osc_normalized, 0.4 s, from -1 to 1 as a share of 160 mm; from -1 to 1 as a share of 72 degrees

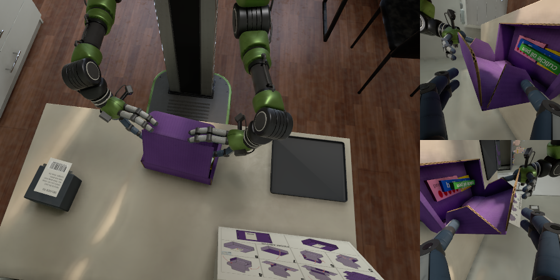R 516 -23 188, 37 85 -37, 8 37 93, 108, tips 0 -64 146, 12 62 147, -12 62 147. L 542 151 191, 6 -90 -43, 4 43 -90, 109, tips 0 64 145, 12 -62 146, -12 -62 147. Base. Camera 879 193 1034, -39 -3 -92, -12 99 2

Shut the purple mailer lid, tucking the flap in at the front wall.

[-0.006, 0.045, -0.014, -0.053, -0.017, 0.007, -0.68, 0.000, 0.000, 0.000, 0.000, 0.000, 0.000, 0.000, 0.000, 0.000, 0.003, 0.009, 0.002, 0.003, 0.001, -0.007, -0.69, 0.000, -0.011, 0.001, 0.000, 0.000, 0.000, 0.000, 0.000, 0.000, 0.000, 0.000, 0.000]
